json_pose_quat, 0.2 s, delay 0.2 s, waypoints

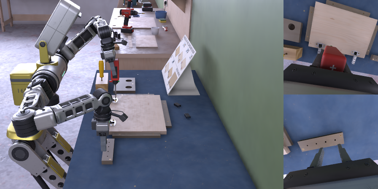R 329 -401 911, 0 0 -100, 0 -100 0, 45. L 362 61 1062, 21 0 -98, -1 -100 0, 42. Base. Camera 419 -1593 1647, 5 92 -40, 100 -5 1
{"right": {"position": [0.329, -0.401, 0.911], "rotation": [0.002, 1.000, 0.001, 0.000], "gripper": 0.045}, "left": {"position": [0.362, 0.061, 1.062], "rotation": [0.002, 0.994, -0.007, 0.108], "gripper": 0.042}, "base": [0.000, 0.000, 0.000]}

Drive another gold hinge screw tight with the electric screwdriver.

{"right": {"position": [0.329, -0.401, 0.912]}, "left": {"position": [0.364, 0.090, 1.064], "rotation": [0.002, 0.995, -0.011, 0.103], "gripper": 0.032}}
